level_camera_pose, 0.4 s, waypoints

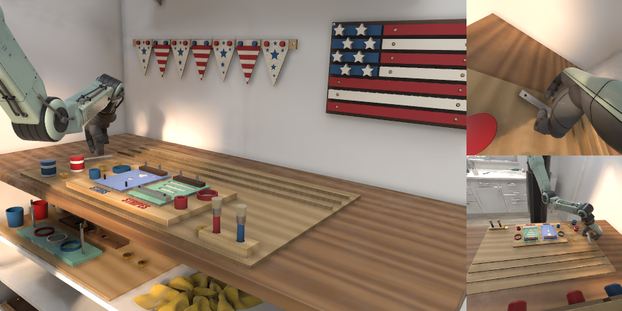R -452 351 1365, 1 100 -1, -54 1 84, 15, tips 22 32 128, 24 80 130, 8 53 89, -13 48 79. Base. Camera 380, 0 24 97, 100 -2 0
R387588591501600499446501584015t500500500i500500500m500500500r500500500 B500500500

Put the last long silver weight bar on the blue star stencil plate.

R386592591500600500445500584015
